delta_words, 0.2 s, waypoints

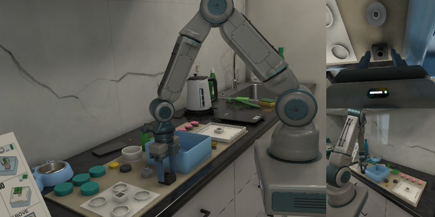R -20 468 942, 1 100 0, 60 -1 80, 58. Base. Camera 506, -2 25 97, 100 7 0

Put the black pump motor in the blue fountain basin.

R down 7 near 1 tipaway 0 B500500500
